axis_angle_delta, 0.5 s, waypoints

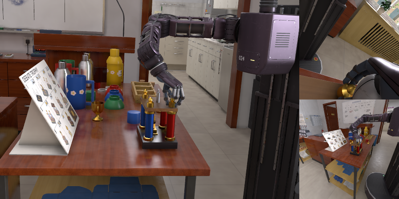R 412 -40 929, 0 0 -100, -70 71 0, 22, tips 13 22 105, 20 56 105, 5 56 105, -8 34 55, -18 33 50. Base. Camera 1051 1065 1245, -43 -87 -23, -90 43 5

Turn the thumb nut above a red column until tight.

position: 0.1 0.1 0.0; rotation: -0.01 -0.02 -1.00 21.8; gripper: 0.3; thumb: 0.2 2.0 -0.7; index: -0.1 -0.8 -0.2; middle: -0.1 -0.8 -0.3; ring: 0.0 0.0 -0.3; little: 0.1 0.0 -0.2
base: 0.0 0.0 0.0
